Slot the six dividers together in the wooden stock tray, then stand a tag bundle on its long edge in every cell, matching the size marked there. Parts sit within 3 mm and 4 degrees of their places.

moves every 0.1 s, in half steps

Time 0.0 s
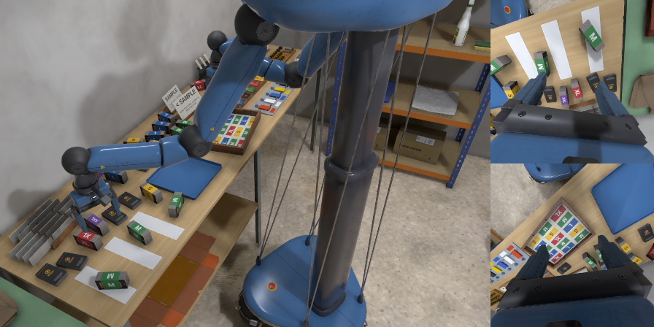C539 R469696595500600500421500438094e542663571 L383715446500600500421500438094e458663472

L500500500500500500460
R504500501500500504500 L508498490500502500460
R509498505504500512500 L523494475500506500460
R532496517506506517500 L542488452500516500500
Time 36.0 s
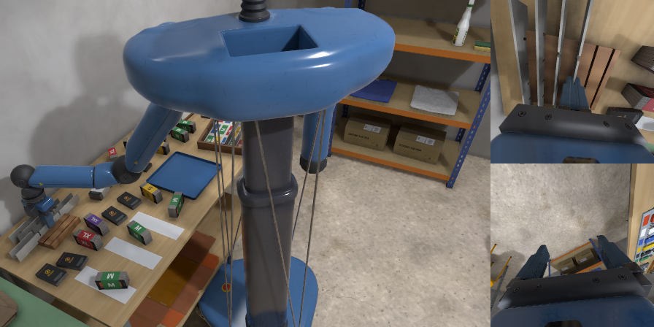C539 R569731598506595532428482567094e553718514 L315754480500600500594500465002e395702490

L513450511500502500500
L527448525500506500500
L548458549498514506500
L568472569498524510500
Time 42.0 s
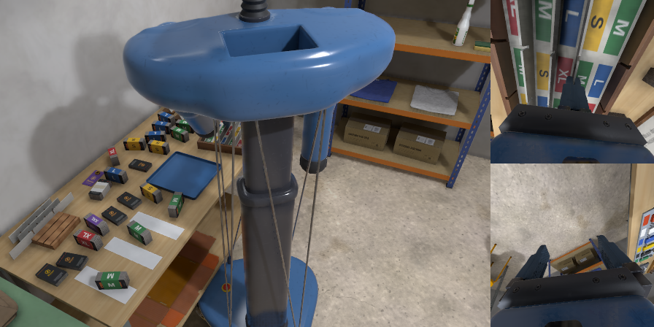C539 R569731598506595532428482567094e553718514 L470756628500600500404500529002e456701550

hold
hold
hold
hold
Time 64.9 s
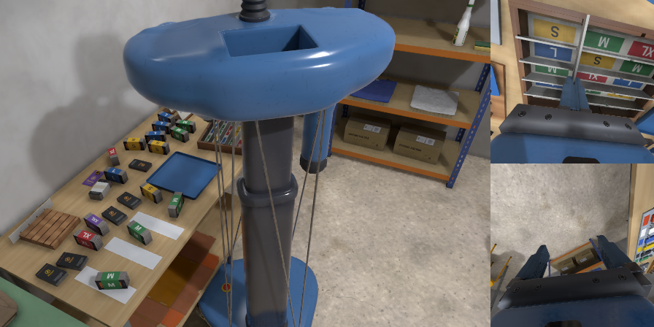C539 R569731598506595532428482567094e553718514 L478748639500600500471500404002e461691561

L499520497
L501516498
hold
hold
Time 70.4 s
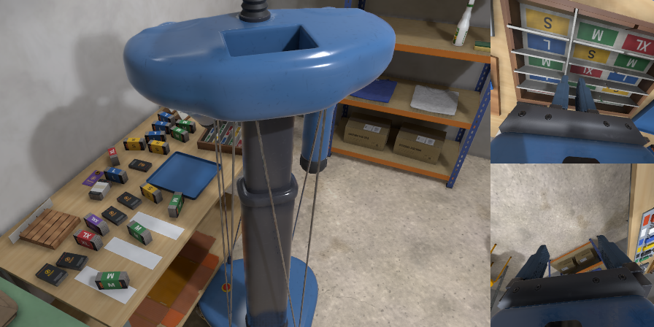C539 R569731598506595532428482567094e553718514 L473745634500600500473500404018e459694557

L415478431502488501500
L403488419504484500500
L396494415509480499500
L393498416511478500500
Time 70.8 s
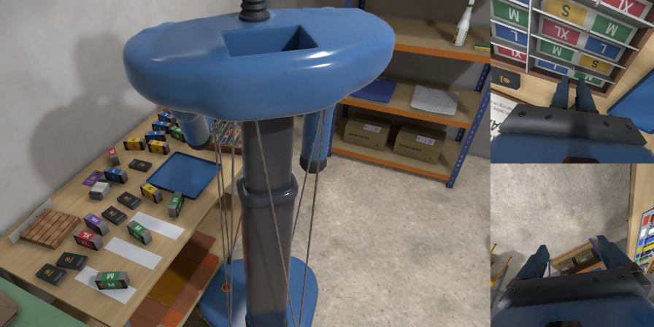C539 R569731598506595532428482567094e553718514 L454742619500600505484505401018e449707540

L393500416510476502500
L393500416510474502500
L394498414507472503500
L392498413506470502500
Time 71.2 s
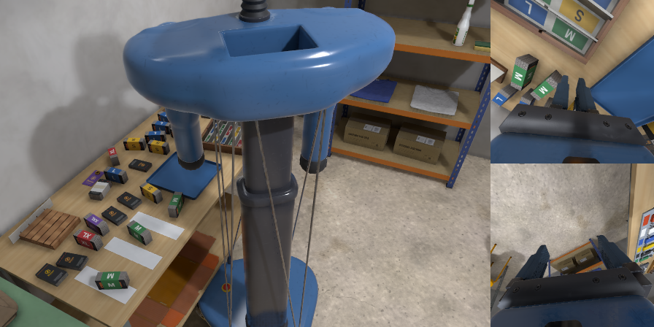C539 R569731598506595532428482567094e553718514 L428742598498599513506513401018e443715520

L392498413504468501500
L392498413503468503500
L392498413500468504500
L390500412499466504500
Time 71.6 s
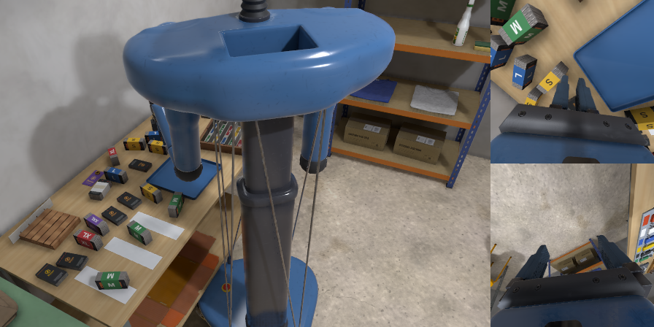C539 R569731598506595532428482567094e553718514 L404741579493599514529516406018e441717508

L390500412499466504500
L390498412499466504500
L391498410499466504500
L391498410499466502500
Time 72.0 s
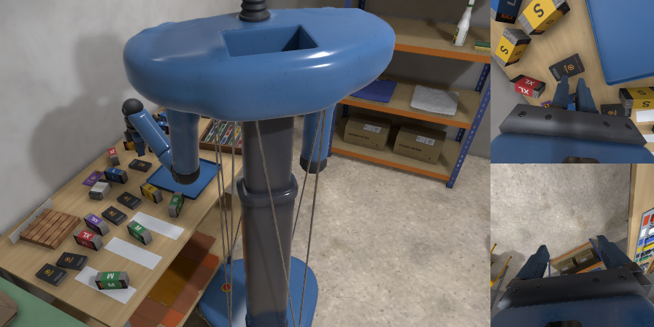C539 R569731598506595532428482567094e553718514 L380741560489599512552516416018e440718504

L391498410497466501500
L391498410496466500500
L393498411496468500500
L391498410496468500500
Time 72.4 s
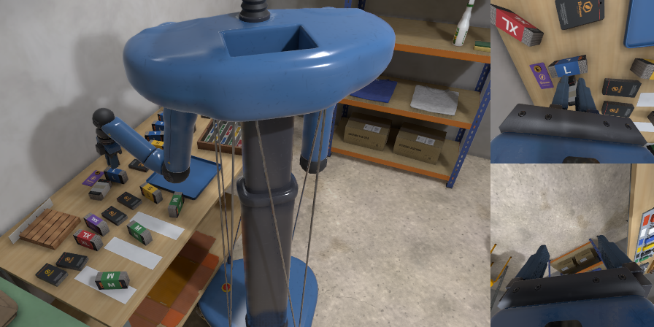C539 R569731598506595532428482567094e553718514 L357740541487599507571514431018e431716505

L391498410496470499500
L394496409497472497500
L394496409498472495500
L393498411497474490500
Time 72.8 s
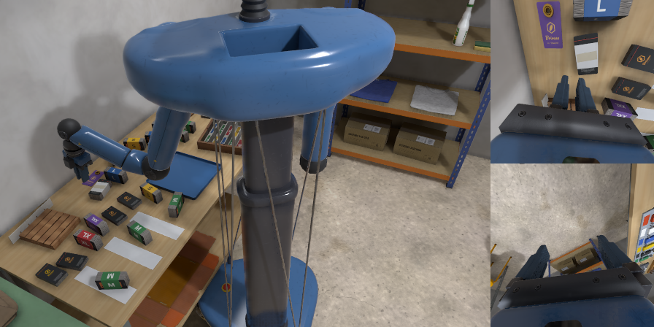C539 R569731598506595532428482567094e553718514 L336740524490599503584511446018e414712505

L395498412496476488500
L395496410496478488500
L399496412497480490500
L408500421500484496500
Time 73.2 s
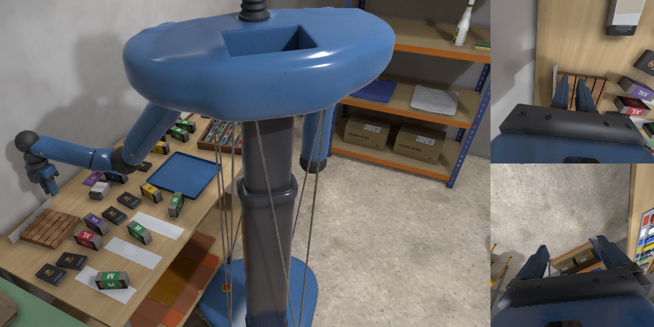C539 R568731598506595532428482567094e553718514 L311739503499600500593501462018e392700500

L420506435499490497500
L438514450500494500500
L456520464
L473528477499500502500
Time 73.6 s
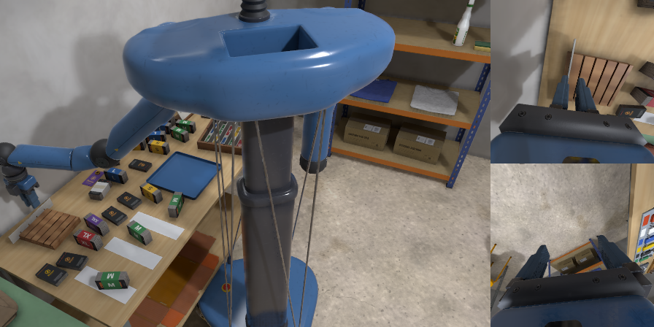C539 R569731598506595532428482567094e553718514 L299743493500600501594500466018e379688495

L484528487
L493522495
L498514499
hold
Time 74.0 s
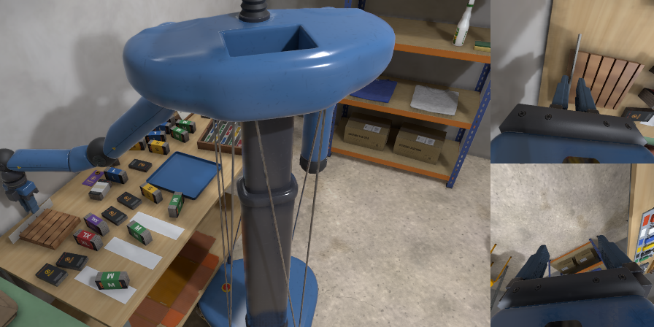C539 R569731598506595532428482567094e553718514 L298748492500600500594500465018e378686494

L500502500
hold
hold
hold
L497504492
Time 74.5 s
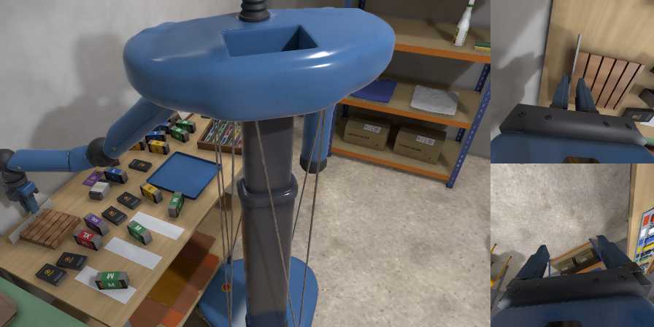C539 R569731598506595532428482567094e553718514 L298748492500600500594500465018e378686494

L495512485
L492522482
L491530484
L495528490
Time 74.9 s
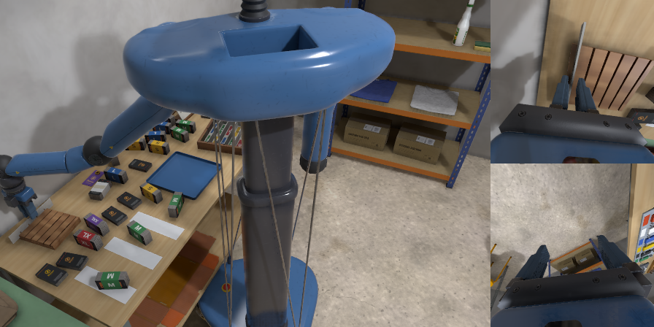C539 R569731598506595532428482567094e553718514 L296752489500600500594500465018e375683493

L498522493
hold
L500502500
L500500500
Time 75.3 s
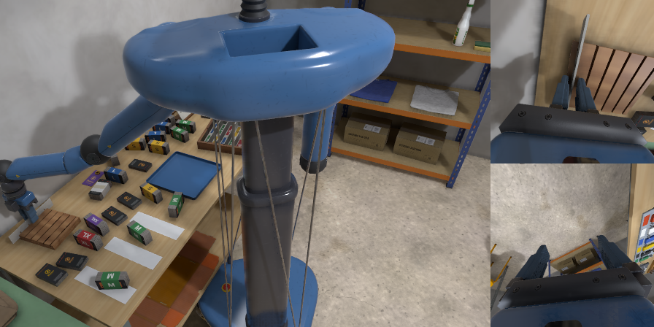C539 R569731598506595532428482567094e553718514 L296756488500600500594500465018e374682492

L500500500500500500482
hold
hold
hold
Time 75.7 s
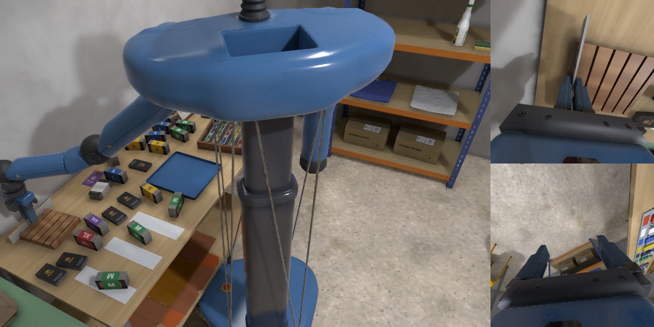C539 R569731598506595532428482567094e553718514 L296756488500600500594500465003e374682492

hold
hold
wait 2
L500482500
L502464501
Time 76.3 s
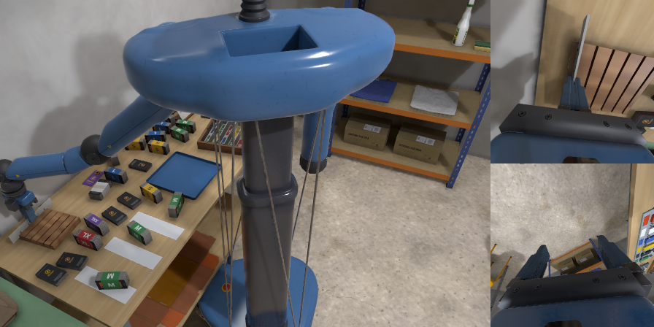C539 R569731598506595532428482567094e553718514 L296754488500600500594500465002e375683492

L513462511
L527468525500502500500
L547476546500508500500
L567482565500514500500
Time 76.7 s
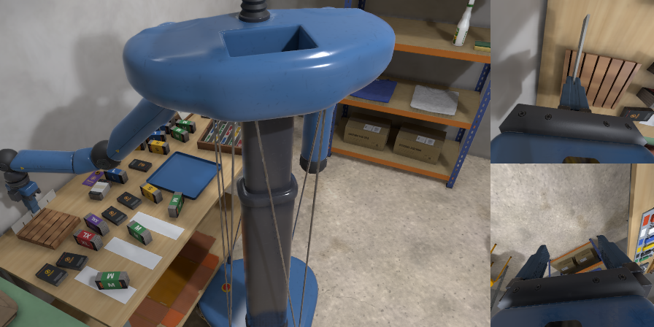C539 R569730598506595532428482567094e553718514 L302747493499600500593501463002e382691495

L585484580500518500500
L598486591499522502500
L602488596500526506500
L603488594501530509500
